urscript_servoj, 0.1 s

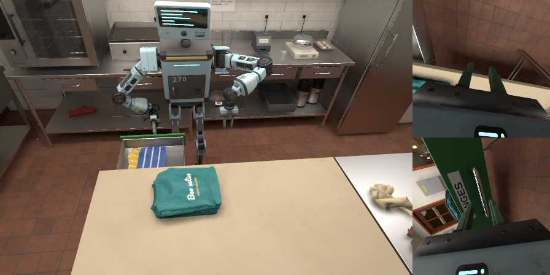R joints 33 51 -119 111 -65 -93 38, 193 -263 739, 92 1 -39, -39 2 -92, 35. L joints 121 50 -119 117 -96 68 -114, 445 241 984, 15 1 -99, 1 100 1, 34. Torso joints 490. Base. Camera 1687 -76 2004, -74 11 -67, 12 99 3
servoj([0.5756, 0.8877, -2.0690, 1.9386, -1.1296, -1.6214, 0.6714]) # right
rq_move(173) # right
servoj([2.1135, 0.8643, -2.0707, 2.0337, -1.6679, 1.1868, -1.9879]) # left
rq_move(175) # left
set_torso([0.490])
set_base([0.000, 0.000, 0.0000])

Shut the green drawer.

servoj([0.5837, 0.8850, -2.0605, 1.9280, -1.1184, -1.6062, 0.6760]) # right
